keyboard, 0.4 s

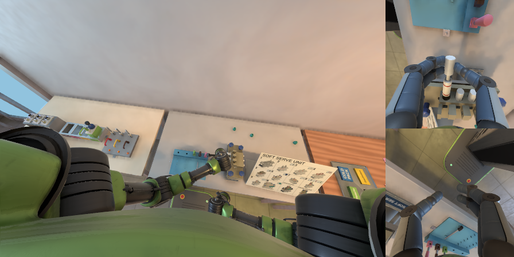R 167 947 25, 0 100 0, -82 0 -58, 26, tips 0 -22 145, 12 21 147, -12 21 146. L 171 894 263, 1 100 0, 15 0 99, 11, tips 0 14 143, 12 -14 146, -12 -15 146. Base. Camera 1022, 0 86 51, 100 0 0

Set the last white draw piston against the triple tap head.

L> d14 r1 s1 x11 thumb 0 2 2
